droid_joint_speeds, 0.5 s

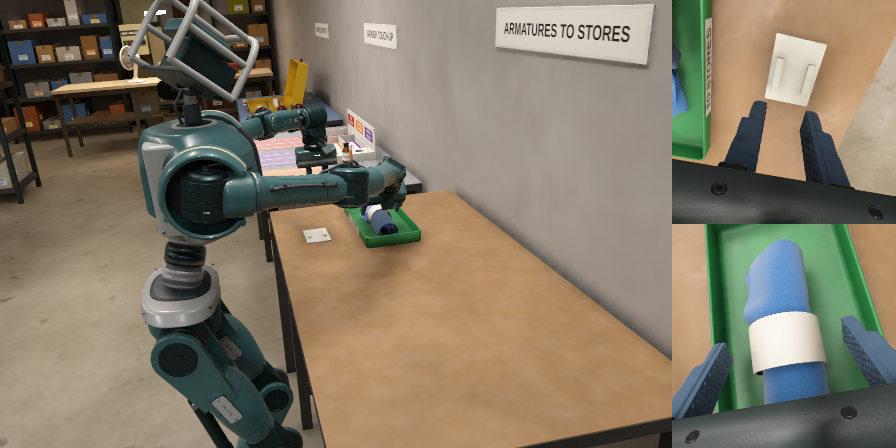R joints 82 -14 -99 46 -61 44 135, 503 257 66, -1 69 -73, 100 1 0, 92. L joints 82 65 -71 133 -86 105 -22, 325 255 152, 0 9 -100, -100 0 0, 30. Torso joints 419. Base. Camera 131 -1278 633, 14 92 -36, 98 -18 -6

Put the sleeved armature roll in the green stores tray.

[0.44, 0.10, -0.02, 0.21, 0.04, 0.38, 0.32, 0.16, 0.00, 0.00, 0.00, 0.00, 0.00, 0.00, 0.00, 0.73, 0.000, 0.000, 0.000, 0.000]
